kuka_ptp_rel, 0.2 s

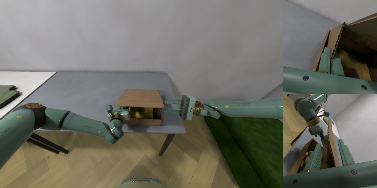R joints 97 56 -134 105 -131 -55 164, 419 -126 246, 11 99 -4, 47 -1 88, 36. L joints 72 30 -117 111 12 -105 158, 511 120 142, 97 -1 -26, 3 -99 16, 3. Torso joints 381. Base. Head 0 45. Camera 133 0 620, 71 0 -71, 0 -100 0

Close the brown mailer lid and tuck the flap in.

R: PTP_REL {A1 -0.73, A2 -1.82, A3 1.13, A4 0.27, A5 1.19, A6 1.97, A7 -1.16}
R: GRIP(34.6)
L: GRIP(5.2)
